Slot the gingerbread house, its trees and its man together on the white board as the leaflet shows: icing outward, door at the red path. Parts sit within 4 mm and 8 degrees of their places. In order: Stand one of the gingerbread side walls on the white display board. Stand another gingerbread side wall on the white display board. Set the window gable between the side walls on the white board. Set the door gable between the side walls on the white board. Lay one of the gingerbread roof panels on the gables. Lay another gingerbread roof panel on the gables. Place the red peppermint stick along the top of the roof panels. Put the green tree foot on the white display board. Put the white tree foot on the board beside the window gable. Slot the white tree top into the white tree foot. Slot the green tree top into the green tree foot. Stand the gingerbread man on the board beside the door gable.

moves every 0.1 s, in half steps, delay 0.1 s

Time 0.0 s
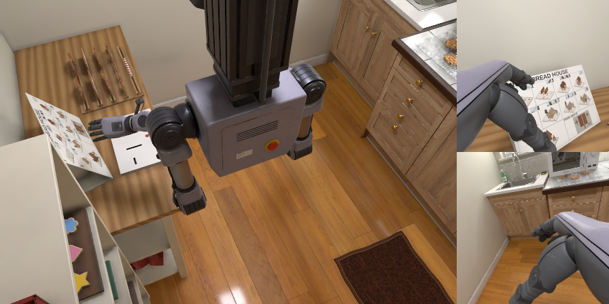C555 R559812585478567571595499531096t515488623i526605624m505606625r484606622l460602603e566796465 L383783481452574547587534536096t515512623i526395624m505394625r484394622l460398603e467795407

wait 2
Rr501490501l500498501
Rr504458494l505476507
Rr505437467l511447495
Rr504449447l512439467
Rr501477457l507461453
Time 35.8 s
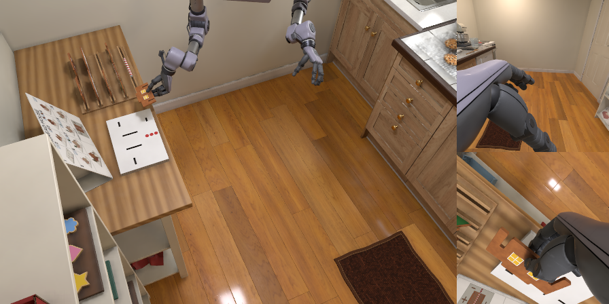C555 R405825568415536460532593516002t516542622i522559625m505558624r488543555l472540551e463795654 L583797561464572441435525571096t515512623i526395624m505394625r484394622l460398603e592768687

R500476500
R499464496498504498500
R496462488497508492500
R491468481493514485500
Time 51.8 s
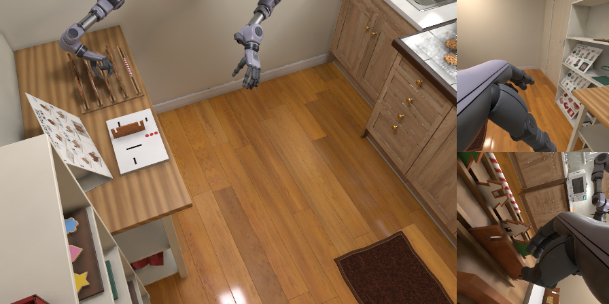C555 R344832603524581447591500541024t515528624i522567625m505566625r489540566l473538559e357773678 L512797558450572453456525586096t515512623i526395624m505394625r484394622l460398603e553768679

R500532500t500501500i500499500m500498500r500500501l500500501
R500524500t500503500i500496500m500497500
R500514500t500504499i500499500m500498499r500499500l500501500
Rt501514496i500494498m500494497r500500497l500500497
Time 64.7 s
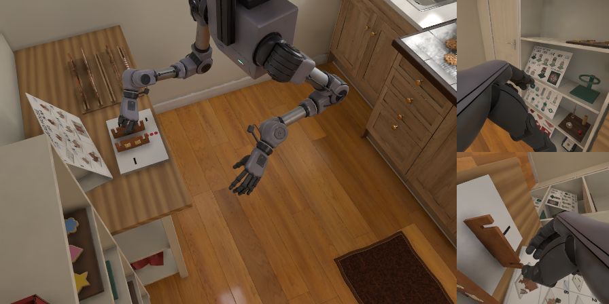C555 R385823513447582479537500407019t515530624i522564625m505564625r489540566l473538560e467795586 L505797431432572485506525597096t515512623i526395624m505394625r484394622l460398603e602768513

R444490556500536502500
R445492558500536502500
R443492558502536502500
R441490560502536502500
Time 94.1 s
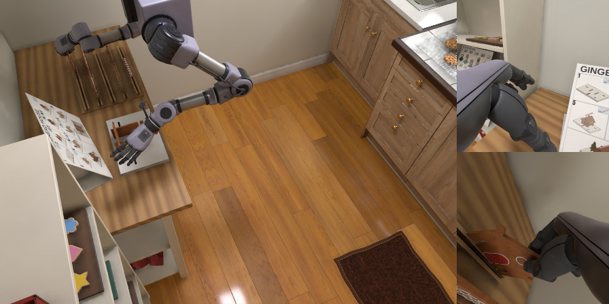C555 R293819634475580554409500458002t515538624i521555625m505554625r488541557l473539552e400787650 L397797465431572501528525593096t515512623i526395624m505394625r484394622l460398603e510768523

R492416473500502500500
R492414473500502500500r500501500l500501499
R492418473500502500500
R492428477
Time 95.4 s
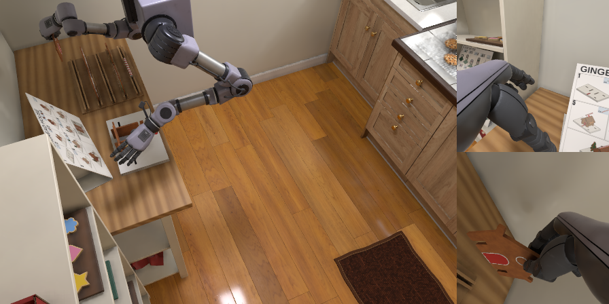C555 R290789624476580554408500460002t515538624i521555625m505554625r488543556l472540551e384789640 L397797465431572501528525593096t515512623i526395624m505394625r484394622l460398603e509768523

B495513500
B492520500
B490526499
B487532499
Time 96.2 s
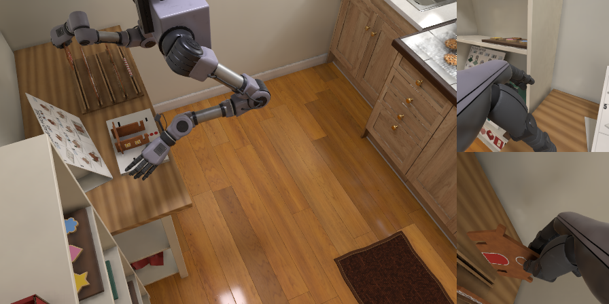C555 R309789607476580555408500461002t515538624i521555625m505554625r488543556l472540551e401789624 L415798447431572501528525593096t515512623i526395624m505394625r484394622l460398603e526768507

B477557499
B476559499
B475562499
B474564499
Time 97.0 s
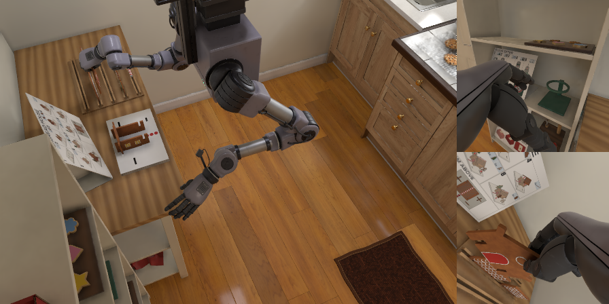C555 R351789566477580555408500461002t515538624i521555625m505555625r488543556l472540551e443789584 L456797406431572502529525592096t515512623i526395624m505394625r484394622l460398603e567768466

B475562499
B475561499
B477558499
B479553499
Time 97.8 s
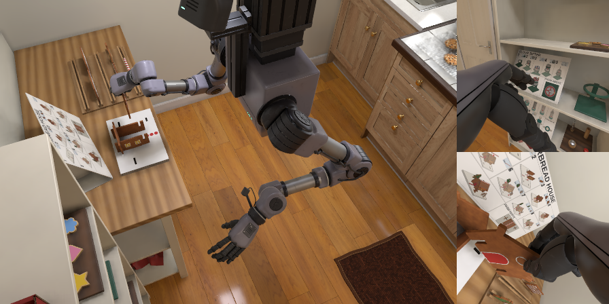C555 R389789530477580555407500462002t515538624i521555625m505555625r488543556l472540551e482789546 L493797369431572502529525592096t515512623i526395624m505394625r484394622l460398603e605768427

B489527500
B491521500
R498498500 B494514500
B497508500
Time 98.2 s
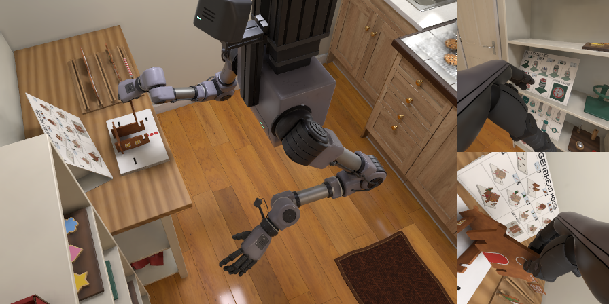C555 R397789522477580555407500462002t515538624i521555625m505555625r488543556l472540551e492789537 L501797360431572502529526592096t515512623i526395624m505394625r484394622l460398603e615768417

hold
hold
hold
hold
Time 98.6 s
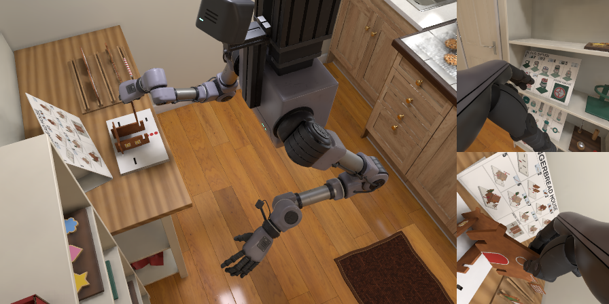C555 R398789521477580555407500462002t515538624i521555625m505555625r488543556l472540551e493789535 L502797360431572502529525592096t515512623i526395624m505394625r484394622l460398603e616768416

hold
R502514500500498500500
R502530502502496500500
R504546501504494499500
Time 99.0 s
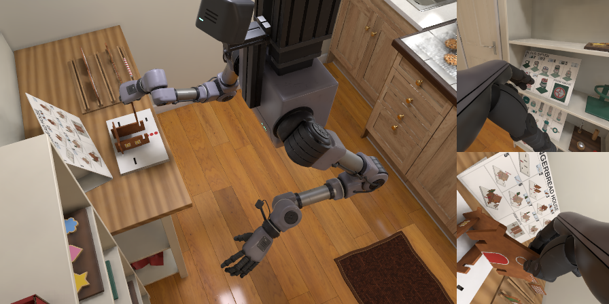C555 R398791521477580555408500461002t515538624i521555625m505555625r488543556l472540551e494789535 L502797360431572502529525592096t515512623i526395624m505394625r484394622l460398603e616768416

R504560501502494500500
R504562501502496500500
R502560502
R502550500500498500500
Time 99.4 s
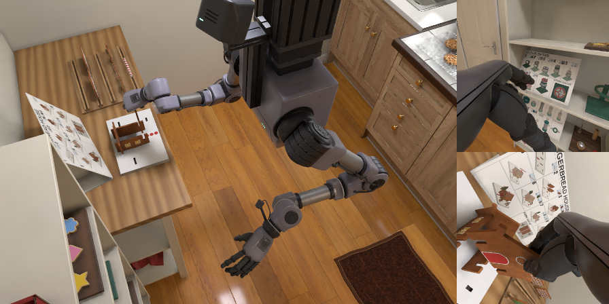C555 R399803521475579556409501458002t515538624i521555625m505555625r488543556l472540551e501790535 L502797360431572502529525592096t515512623i526395624m505394625r484394622l460398603e616768416

R500532500
R500516500
hold
hold
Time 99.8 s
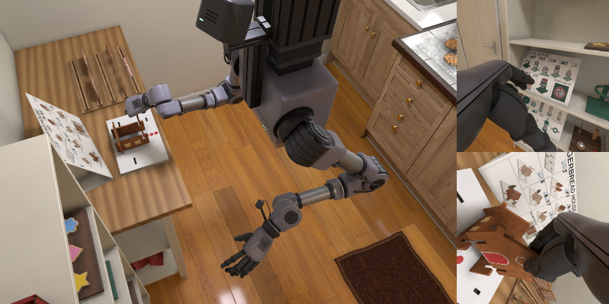C555 R399810521475579555409501458002t515538624i521555625m505555625r488543556l472540551e505791534 L502797360431572502529525592096t515512623i526395624m505394625r484394622l460398603e616768416

hold
hold
hold
R498498500
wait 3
R500506502500500502500
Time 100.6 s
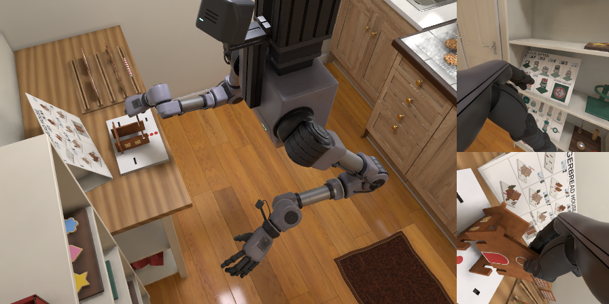C555 R399809521475579555409501458002t515538624i521555625m505555625r488543556l472540551e504791534 L502797360431572502529525592096t515512623i526395624m505394625r484394622l460398603e616768416

R500514502
R502522500500500502500
R500526500
R500530500
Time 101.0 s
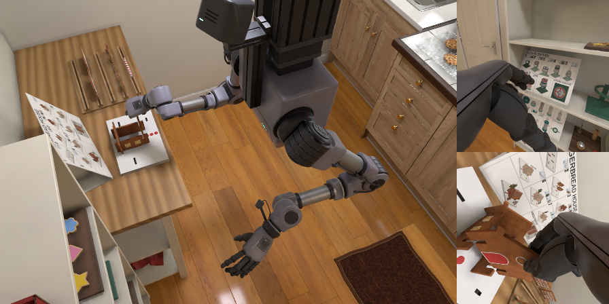C555 R399813521474579556409500458002t515538624i521555625m505555625r488543556l472540551e506791533 L502797360431572502529525592096t515512623i526395624m505394625r484394622l460398603e616768416

R500530500
R500530500
R500526500
R500528500
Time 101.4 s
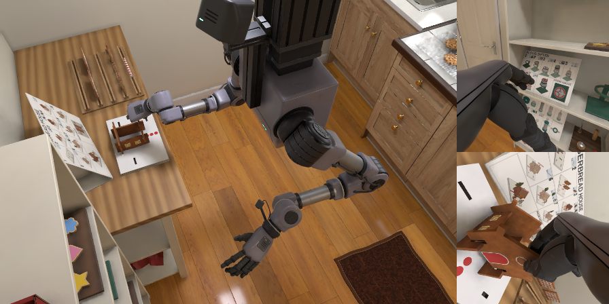C555 R399819522474579556409500458002t515538624i521555625m505555625r488543556l472540551e508792532 L502797360431572502529525592096t515512623i526395624m505394625r484394622l460398603e616768416

R500532500
R500530500
R500526500
R500516500
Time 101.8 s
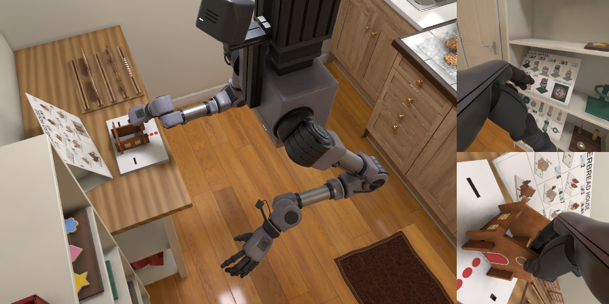C555 R399825522474579556409500458002t515538624i521555625m505555625r488543556l472540551e509792530 L502797360431572502529525592096t515512623i526395624m505394625r484394622l460398603e616768416

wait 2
Rt502512496i499493498m500494498
Rt501504499i500498499m500498499
Rt500499500i500501500m500501500
hold
Rt500499500i500501500m500501500
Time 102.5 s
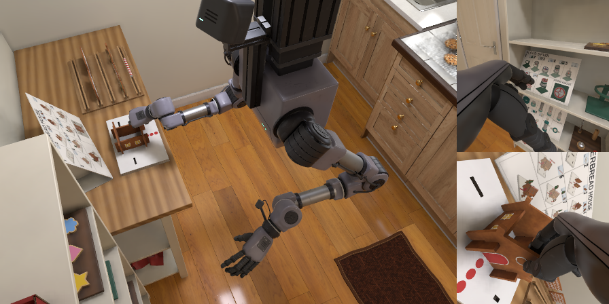C555 R399827522474579556409500458005t515536624i521556625m505556625r488543556l472540551e509792530 L502797360431572502529525592096t515512623i526395624m505394625r484394622l460398603e616768416

Ri500501500m500501500
Rt500497500i500503500m500503500
Rt500493500i501506500m500508500r500499503l500499502
Rt500494500m500507500r500498506l500499504
Rt500497500i500504500r500497507l500499504
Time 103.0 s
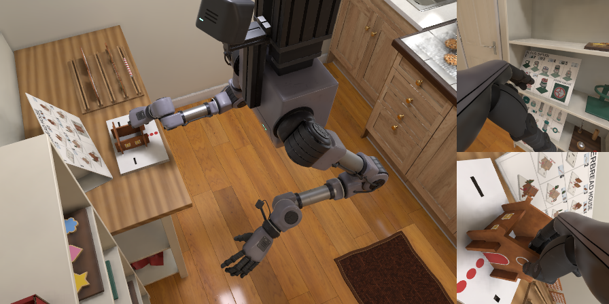C555 R399827522474579556409500458011t515533624i522560625m505559625r488542557l472540551e509792530 L502797360431572502529525592096t515512623i526395624m505394625r484394622l460398603e616768416

Ri500502500r500499505l500499505
Rr500500504l500499504
Rl500499504
Rr500500502
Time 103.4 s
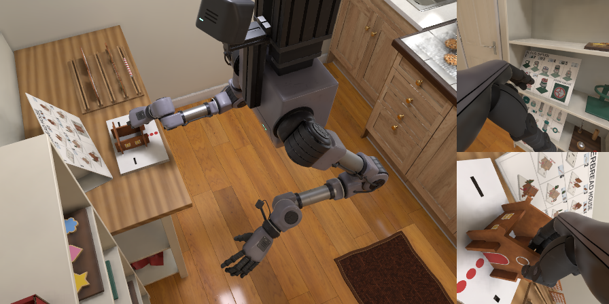C555 R399827522474579556409500458019t515530624i522564625m505564625r489540564l473538557e509792530 L502797360431572502529525592096t515512623i526395624m505394625r484394622l460398603e616768416

hold
hold
R500496500
R500482500
R500466500
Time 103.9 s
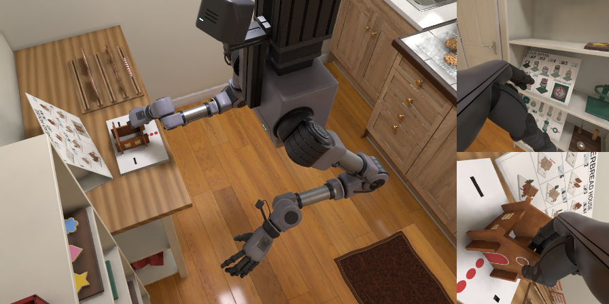C555 R399827522474579556409500458019t515530624i522564625m505564625r489540566l473538559e509792530 L502797360431572502529525592096t515512623i526395624m505394625r484394622l460398603e616768416

R498448502
R493438507t500499500
R473452533
R453474558502502500500i500501500m500501500
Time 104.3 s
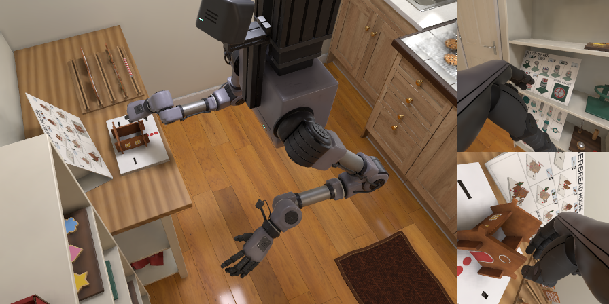C555 R398817522474579556410500457019t515530624i522564625m505564625r489540566l473538559e507791533 L502797360431572502529525592096t515512623i526395624m505394625r484394622l460398603e616768416

R439486575
R435490575i500501500
R436492577
R436492577500500500500t500499500i500501500m500501500
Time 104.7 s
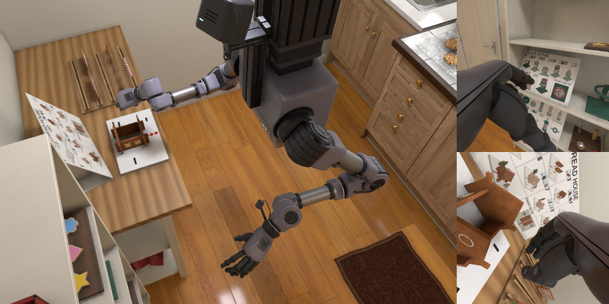C555 R385813539474578557409500458021t515529624i522565625m505565626r489540566l473538559e492780552 L502797360431572502530525592096t515512623i526395624m505394625r484394622l460398603e616768416

R437492575
R436494577500502500500i500501500
R436494577
R437492575t500499500
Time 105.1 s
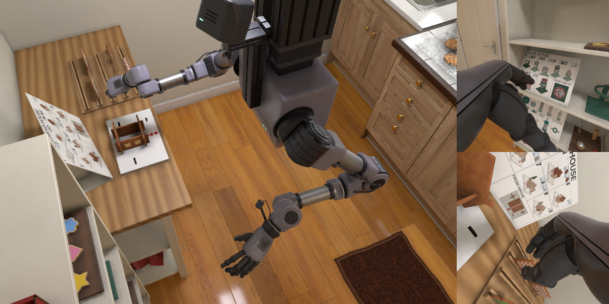C555 R372811554476579557409501459022t515528624i522566625m505566626r489540566l473538559e484774557 L502797360431572502529525592096t515512623i526395624m505394625r484394622l460398603e616768416

R443494570
R450496563
R461498545500500500500
R473498531
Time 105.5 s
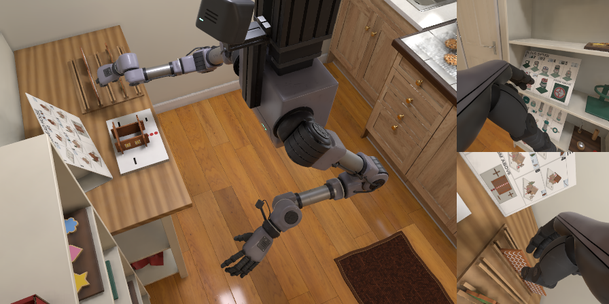C555 R360810570476579557409501459023t515528624i522566625m505566626r489540566l473538559e474769556 L502797360431572502529525592096t515512623i526395624m505394625r484394622l460398603e616768416

R486500514
hold
hold
hold
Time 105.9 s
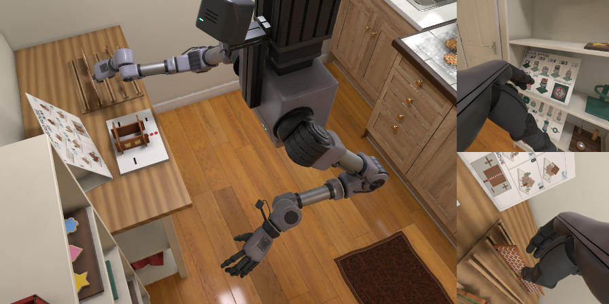C555 R356809574476579557409501459024t515527624i522566625m505566626r489540566l473538559e470767555 L502797360431572502529525592096t515512623i526395624m505394625r484394622l460398603e616768416

hold
B501497500
B502490500
B505479500
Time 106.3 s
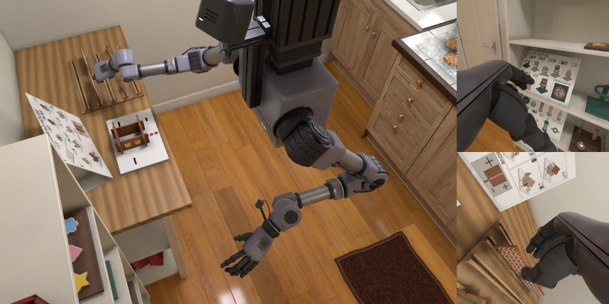C555 R356810575476579557409501459024t515527624i522566625m505566626r489540566l473538559e470768555 L502797360431572502529525592096t515512623i526395624m505394625r484394622l460398603e616768416

B507468500
B509459499
B511451499
B513445500
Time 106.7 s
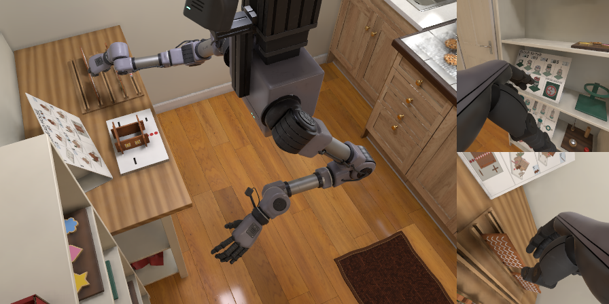C555 R347810588476579557409501460024t515527624i522566625m505566626r489540566l473538559e462768566 L493797373431572502530525592096t515512623i526395624m505394625r484394622l460398603e608768427

B514440500
B514437499
B514437499
B515437500
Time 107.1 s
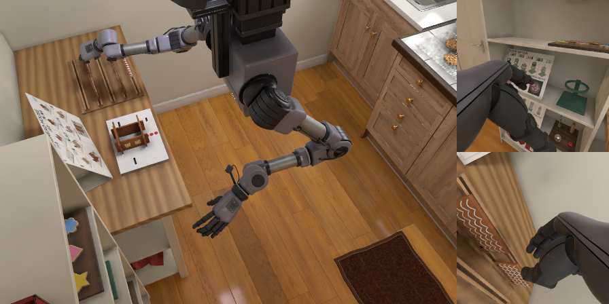C555 R331810611476579557408501460024t515527624i522566625m505566626r489540566l473538559e447768588 L476797396431572502530525592096t515512623i526395624m505394625r484394622l460398603e593768448

B514442500
B512446499
B510453499
B509462500
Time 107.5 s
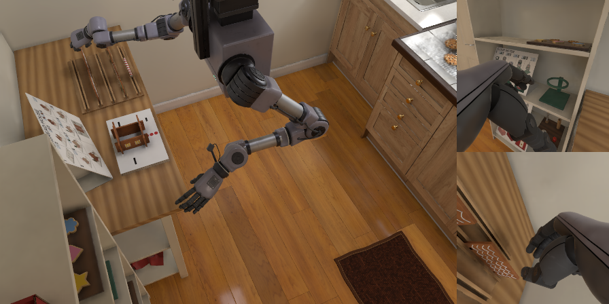C555 R316809633476579557408501460024t515527624i522566625m505566626r489540566l473538559e431768610 L461798417431572503530525592096t515512623i526395624m505394625r484394622l460398603e576768470

B507471500
B504481500
B502491500
hold
